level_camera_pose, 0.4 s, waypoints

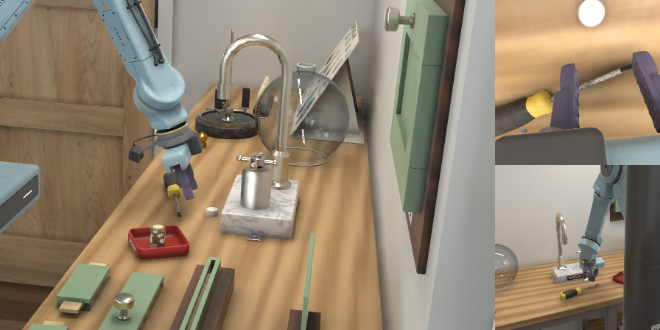R -76 522 1432, 35 93 -2, -6 0 -100, 43. Base. Camera 1415, 2 32 95, 100 -6 0
R481631608535593498494500400043 B500500500

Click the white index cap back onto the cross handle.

R489636607536593499496500400043
